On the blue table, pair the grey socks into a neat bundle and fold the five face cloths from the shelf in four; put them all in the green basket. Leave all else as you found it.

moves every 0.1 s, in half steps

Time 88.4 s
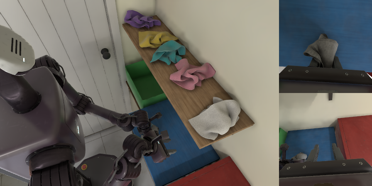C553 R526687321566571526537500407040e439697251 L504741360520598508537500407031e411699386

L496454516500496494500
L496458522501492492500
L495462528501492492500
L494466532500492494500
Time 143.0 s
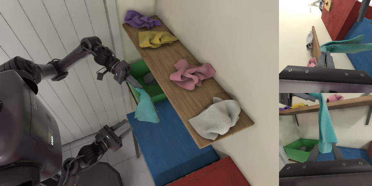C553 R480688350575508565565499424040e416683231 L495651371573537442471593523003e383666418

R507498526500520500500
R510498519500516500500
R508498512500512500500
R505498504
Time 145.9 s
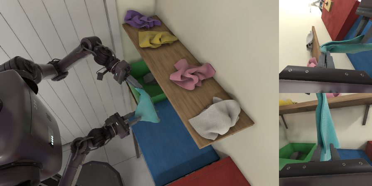C553 R491689362583509555555500416026e415688251 L495651371573537442471593523003e383666418

R501498498
hold
R499498497502500501500
R499498497
hold
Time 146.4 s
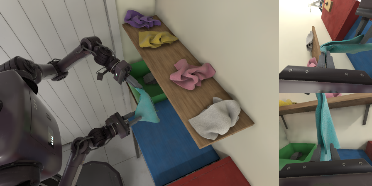C553 R491689362583508555555501416026e415688251 L495651371573537442471593523003e383666418

R499500497500500500474
hold
R499498497
hold
hold
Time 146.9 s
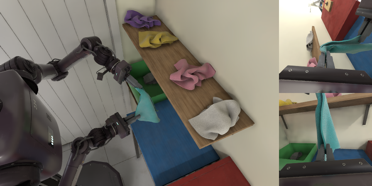C553 R491689362583509555555501416003e415688251 L495651371573537442471593523003e383666418

hold
hold
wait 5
R499498491494498498500 L496502499500496500500
R501500486486496497500 L496506500500490500500
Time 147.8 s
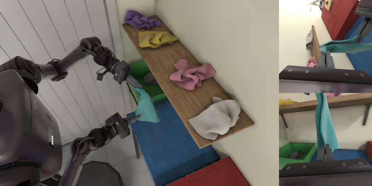C553 R491689361583510555556497417003e415688251 L494652371574537444470593522003e383666418

R504500478481494494500 L494512500497482501500
R507498473476494495500 L494516500496476500500
R506500470473492493500 L493516501496476500500
R506500470473492493500 L493518501496476500500
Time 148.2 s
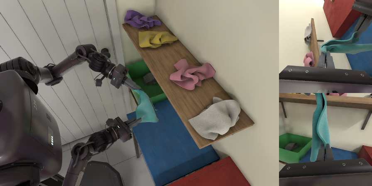C553 R493689356580517557560480422003e418688244 L493655372582536456467593514003e376670413

R507498473473492493500 L493518501496476500500
R507498473473492493500 L493518501496476500500
R505498472473492493500 L490518503496474500500
R506498470473494493500 L491518501496474500500
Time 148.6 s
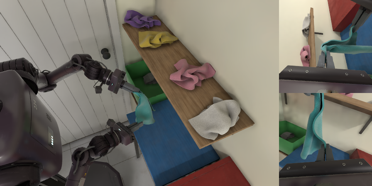C553 R494689350578525558563461432003e422686238 L492660373589535471465593504003e368674406

R506498470471494493500e524492477 L489518500496476500500
R505496472473492493500e524492477 L489518500496476500500
R505496472473492491500 L491518501494474500500
R505498472473492493500 L491518501494474500500
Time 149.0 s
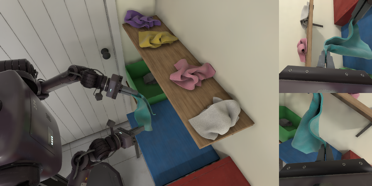C553 R496689344576533556563445446003e426685234 L490664374593534486465593493003e360678395

R505496472473492493500 L489520500495476502500
R505496472473492493500 L487520499497478503500e475512438
R505498472474488494500 L487522499499482508500e484510453
R502496473475484497500 L486524499501486513500e496506473
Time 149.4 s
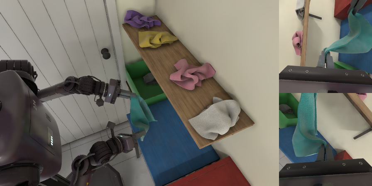C553 R497688338573541555564433464003e430683229 L488669374592539500462591486003e354681383

R502494473475484497500 L486522497500490515500
R502494473475484497500 L486522497500490515500
R502494475475482497500 L486524497500488515500
R500494474477484497500 L484524496500488515500
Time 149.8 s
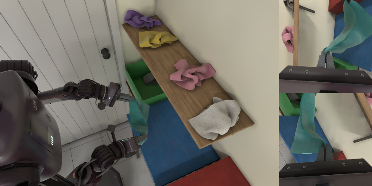C553 R498687332567549555566426485003e436678221 L485674373587549507452586483003e354681381

R499492476477484499500 L484524498502490516500
R499492476475482498500 L484522498502490516500
R499492476475482497500 L484524496500490517500
R498492478477482497500 L484524496500490517500
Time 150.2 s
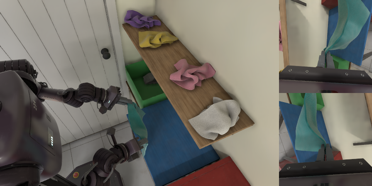C553 R498685327561558554565424507003e439672214 L482680372579559513444580479003e359679394

R497490480479484498500 L485520494500490515500
R496494479479486498500 L485520500501490513500e584446603
R496496483484490498500 L486518503500492511500e562460561
R496498488490492498500 L487510499500494506500e540474533
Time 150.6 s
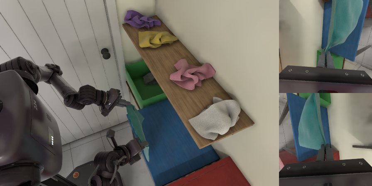C553 R499684323558564551563425523003e431677218 L479684373573566519438575476003e375668415

R496498494494496500500 L493502497500498504500e522486515
Le507498503
R498500499
hold
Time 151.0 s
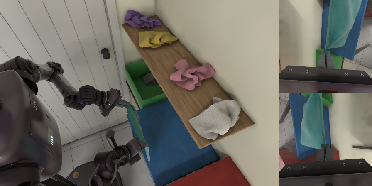C553 R498684323557565550562426525003e429679221 L479684373572567519437574476003e378667417

L497500497
hold
hold
L497498497
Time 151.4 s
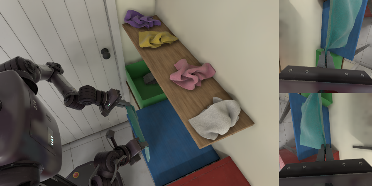C553 R498684323557565550562426525003e429679221 L479684373572567519437574476003e377667417

R496500500
hold
L497500497
hold
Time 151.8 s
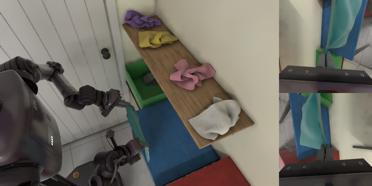C553 R498684323557565550562426525003e429678220 L479684373572567519437574476003e378666417

hold
hold
hold
hold
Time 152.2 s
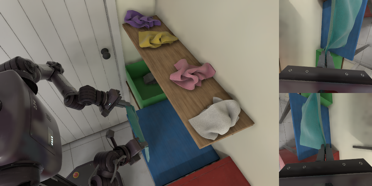C553 R498684323557565550562426525003e429678220 L479685373572567519437574476003e378666417

hold
hold
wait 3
Le498496506
Le493492508
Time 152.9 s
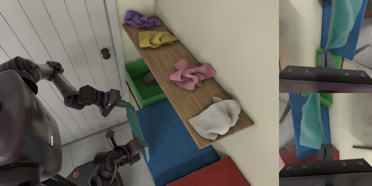C553 R498684323557565550562426525003e429678220 L479685373572567519438574476003e378666418

R489506496499500502500 L487504495499500502500
R476514490499500504500 L474512490498500506500
R470516488498498506500 L470516488498500506500
R475518488498498506500 L472516489498500506500
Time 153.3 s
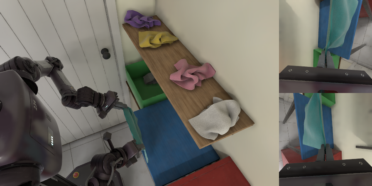C553 R494687321555567550565428526003e428676217 L474687371570569518435572475003e377662421

R476520490497500507500 L475516488497500507500
R475516498498500506500e551470464 L475518488497500507500
R475520492498500506500e611434437 L474522490497498507500
R478536480496500509500e578442451 L475532488496498509500e481504494
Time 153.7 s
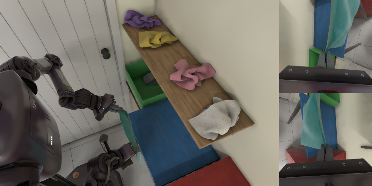C553 R489691319552570548568432527003e439668209 L469692369566573517432568473003e377659423

R474548483495500513500e516476481 L476542486495500513500e457530468
R474554490494500515500e495496496 L475550488493500512500e436552440
R481558494495500513500e495502502 L481554493494500510500
R486564497496500511500e494506504 L488562497496500511500
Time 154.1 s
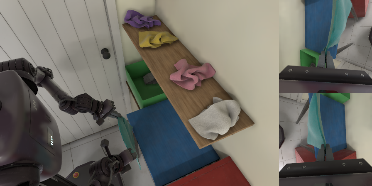C553 R485704317544577546574440529003e441665206 L466704367559580513426560470003e364669411

R493566497496500511500 L492568499497500512500
R494566498496500511500 L494566498497500512500
R494564498495500513500 L494562498496500511500
R496554499496500511500 L494554500496500509500
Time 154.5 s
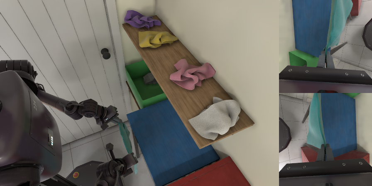C553 R485718317537582543579448531003e439667208 L465718367551585511421552469003e353677392

R500544500497500507500 L499546502497500507500
R514538508498500506500 L517538507498500506500
R533534513 L532534513
R548532519499500504500 L548530519499500504500
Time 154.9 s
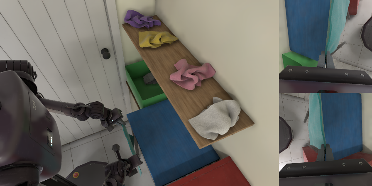C553 R490727319534584542581451532003e440671212 L470727369548587510419549468003e354681380

R556528522 L556528522
R558526523499500502500 L558526523497500501500
R553524523499500502500 L554524522497500501500
R549522522 L550522520500500500500
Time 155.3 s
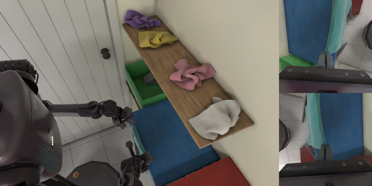C553 R502733324533585541582453532003e445677222 L483733374547588509418547467003e365687371

R548522519 L548522521
R548522519501500498500 L548522521501500498500
R550522520501500496500 L550522520501500498500
R550520520 L550520520
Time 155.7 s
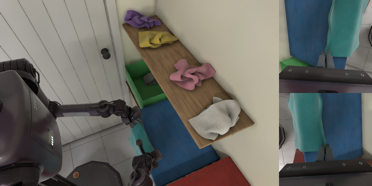C553 R514738329534584542581452532003e450679230 L494738379548587510418548468003e376689370

R550520520501500498500 L549520522501500498500e552504495
R549518522501500498500 L550518520501500496500e551502497
R550514520500500496500 L550514520501500496500
R550512520 L551512523501498496500
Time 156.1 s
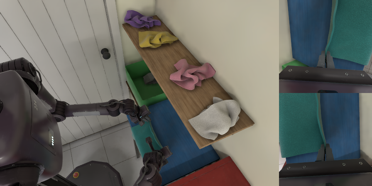C553 R526742333535584542580450532003e456679238 L506742383549586510419550468003e387689370

R552510521501500496500 L551510523501500496500
R552510521502500494500 L552508521502500494500
R552508521502500494500 L552508521502500494500
R554506522502500494500 L552508521502500494500
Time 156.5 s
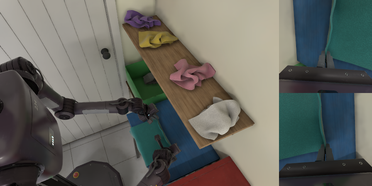C553 R538745338538582543579447532003e462678246 L518745388552584512421553469003e398688372

R554506522502500494500 L551506523502500494500
R548504519502500494500 L548504521502500494500
R541502516502500494500 L543502517502500494500
R532498513 L532500513
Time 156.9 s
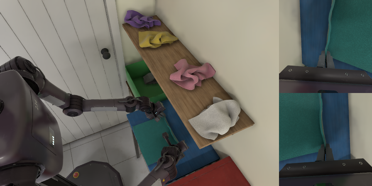C553 R548747342541580544577444531003e468676254 L529747393555582513423556470003e408684374

R519498507501502496500 L519498507501500496500
R507498505
L499496502
L497496501
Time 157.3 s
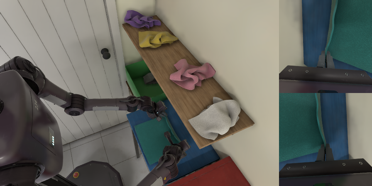C553 R550746343542579545576443530003e469675256 L530746393556582513424557470003e411683375

hold
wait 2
L499498502
hold
hold
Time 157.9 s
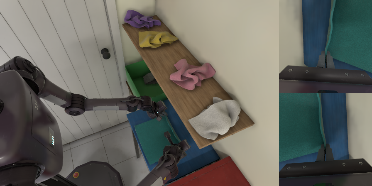C553 R550746343542579545576443530003e469675256 L531746394556582513424557470003e411683375

hold
R493488495 L493488497
R488478493 L487478495
R482468491 L481470494e485506490
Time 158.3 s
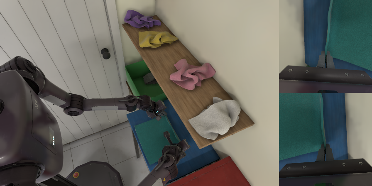C553 R549744343542579545576443530003e469675254 L529743393556582513424557470003e409684375

R477462488 L473464491498500499500e478508489
R473462487 L470462488e474508494
R468464487501498498500 L470466490e473508498
R467466487 L468468487501500498500e469510496
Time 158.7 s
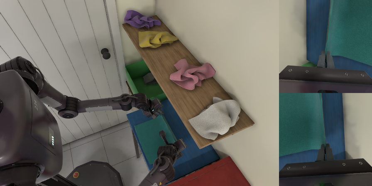C553 R543736340542579545576442530003e466676247 L523736390557581513424558470003e402686373

R465468484501500496500 L464470488501500496500e465510497
R463472485502500494500 L460472486502500494500
R459476484502500494500 L458474485502500494500
R459482484502500494500 L458482485501500496500
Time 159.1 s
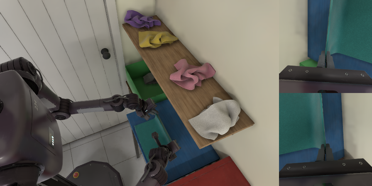C553 R534730336545576546574439529003e461677239 L515730387560579514426561471003e392688372

R459490484 L460490486501500496500
R459500484500500496500 L461500484502500494500
R459508484500500494500 L458508485502500494500
R459514484503500493500 L457514485502498494500
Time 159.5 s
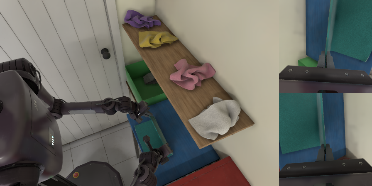C553 R526731333547575547571436529003e456677231 L506731384562577514428564471003e382689373

R459518484503500493500 L457518485502500494500
R461520484502500494500 L460522486503500493500e460496499
R463522485502500494500 L462524487505500493500
R465524486503502493500 L465524486505500493500
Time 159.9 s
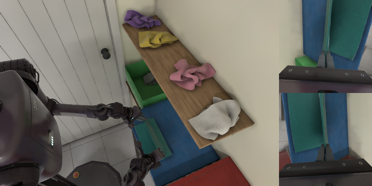C553 R518736329550572548569433528003e451676225 L498736380566573516431567473003e372688374

R467526487504502491500 L466524488503500493500
R468528487504500491500 L468528489503498493500
R468530487503500493500 L470530488503500493500
R472530489503500493500 L473532491503500493500
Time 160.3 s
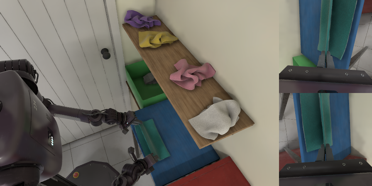C553 R511742327554567550565428526003e447675221 L491742378570570518435572474003e365686374

R478528491503500493500 L477528493503500493500
R483522493502500494500 L483522495502500494500
R489514496501500496500 L488514497501500496500
R494506498 L493508497
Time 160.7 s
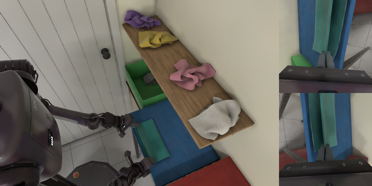C553 R508747326557565551562426525003e444676221 L488747377572567519438574475003e362686374

hold
hold
hold
R498500499499500497519 L497498501501498498519
L497500503
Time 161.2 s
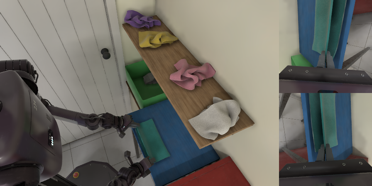C553 R508747326557565551562426525003e444676221 L488747377572567519438574475003e362686373

R496500499
R496500499500502500500 L497500503
L497500503
L496500500
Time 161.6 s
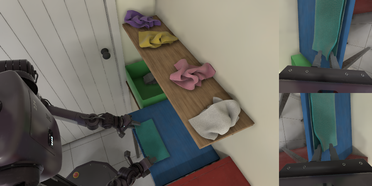C553 R508747326558564550562425524021e444676221 L488747377572566519438575475021e362686374

hold
hold
hold
R487498490 L487496499
R477492482 L473490498
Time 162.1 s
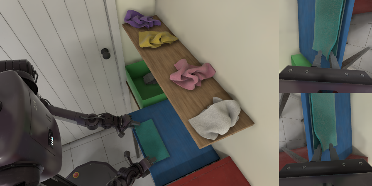C553 R507747325558564550562425525022e443676221 L487747377572566519438575475022e361685374

R467484474 L460482497
R466476471499500502500 L457476500
R480476475500506504500 L467476506496496500500e469488496
R494478483501514509500 L480476513491488501500e480492490
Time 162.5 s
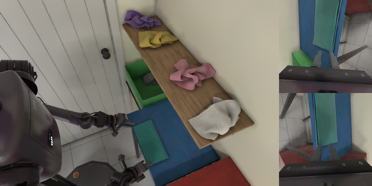C553 R501743319557566549564427523022e441672214 L478743377572567519438574473022e353682374

R501480486502520512500 L487476516487482499500e486496488
R505478487503522514500 L489476517484480498500e489496485
R503478488502524516500 L487478516482480497500
R503478488502524516500 L488476519484478498500
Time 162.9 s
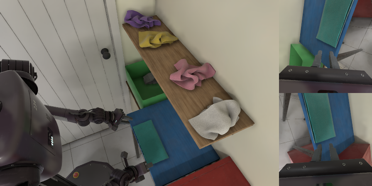C553 R502738316557571541574434511022e440672214 L476738381570568522444571456022e350681371

R503480488503524514500 L488476519483478500500
R502478490501524513500 L489476517483480500500
R504478491500524515500 L488476519484480498500
R503478493502524516500 L488476519484478498500
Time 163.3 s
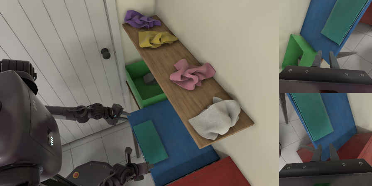C553 R503734314556577532582443496022e438674215 L474732385567571524453564439022e348680368

R503480493503524514500 L490476520484478498500
R504480495501524513500 L489476522484480498500
R503482497501522513500 L488478519484482498500
R503482497502520512500 L491480518486482499500
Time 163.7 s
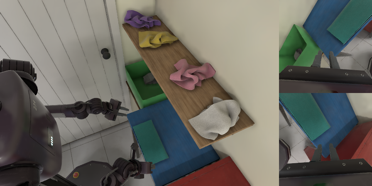C553 R504729312552582523585452480022e434677220 L472727389564573525465556425022e347680363

R501486498501514509500 L493486512489486500500
R502490501500510506500 L494488509494492500500
hold
hold
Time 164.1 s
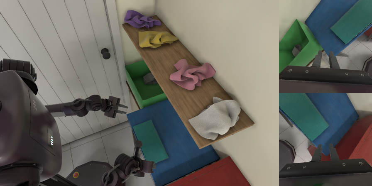C553 R505728312549585519586456473022e433680223 L471725392562574525470552420022e348680361

hold
R502498501503506503516
R505500504503512508500
R507502509506516513500
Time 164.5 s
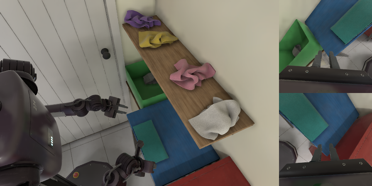C553 R506728313548586518586459468026e431682226 L471725391562574525470552420022e348680361

R510502513507520516500
R508506512507524516500
R510506513507526516500
R508508512507524516500
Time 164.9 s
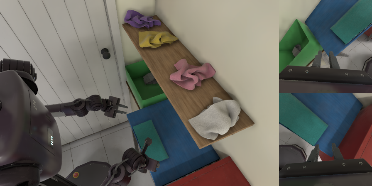C553 R508729316540590515583472452038e427686239 L471725392562574525470552420022e348680361

R508508512507524516500
R508510512509524516500
R508512512509524516500
R506514513507524516500
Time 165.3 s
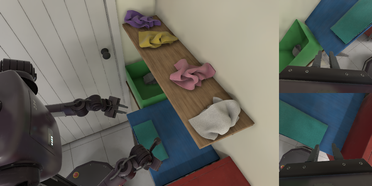C553 R510732318531594515575486436038e426689251 L471725392562574525470552420022e348680361

R507514514507524516500
R506516513507524516500
R505516515509524516500
R503518514509524516500
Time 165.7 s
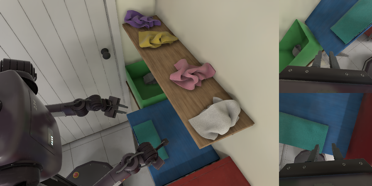C553 R512735322521597515563498422038e427689261 L471725392562574525470552420022e348680361

R505518515507524516500
R504526512502526516500
R504534512499526514500
R502538512499524514500
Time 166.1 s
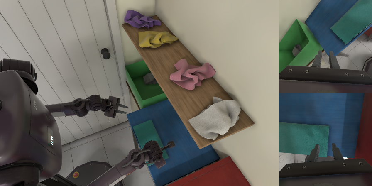C553 R513742325512598514546507412038e430689269 L471725392562574525470552420022e348680361

R502538512499520513500
R501530509499516508500
R499520504500510504500
R497510501
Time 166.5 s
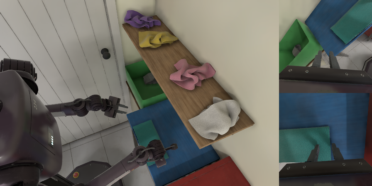C553 R513749327507599512535509407038e433688273 L471725392562574525470552420022e348680361

R498502499500502500500
hold
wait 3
R501498498
hold
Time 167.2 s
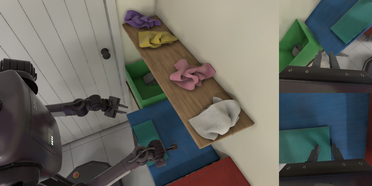C553 R513749327507599512534509406038e433688273 L471725392562574525470552420022e348680361

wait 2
R499500497
R499502497
R498506499
R499506502
